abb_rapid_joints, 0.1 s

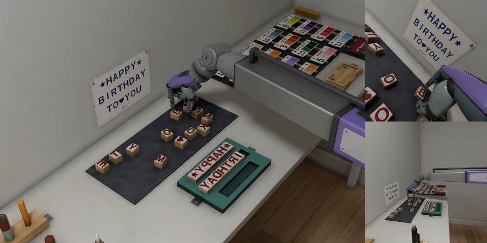R joints 1 88 274 14 -54 -24, 905 32 858, 0 0 -100, 95 30 0, 18, tips 15 22 122, 15 73 123, 6 36 86, -9 31 78, -18 32 70. Torso joints 584. Base. Camera 38 776 1743, 58 -51 -64, -67 -74 -2
MoveAbsJ [1.3,88.2,274.1,14.0,-53.7,-23.9], vmax, fine, tool0;
g_MoveTo 17.5;
Set_thumb [15.3,21.9,122.3];
Set_index [14.8,72.9,123.2];
Set_middle [6.3,36.0,86.3];
Set_ring [-8.7,31.4,78.0];
Set_little [-18.5,32.2,69.8];
Set_torso [583.7];
Set_base [0.0,0.0,0.0];

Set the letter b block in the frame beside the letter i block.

MoveAbsJ [1.3,87.7,289.1,14.4,-52.9,-24.3], vmax, fine, tool0;
g_MoveTo 16.7;
Set_thumb [16.0,21.3,122.1];
Set_index [15.5,72.6,123.0];
Set_middle [6.7,36.2,86.0];
Set_ring [-8.3,31.1,77.6];
Set_little [-18.3,32.4,70.3];
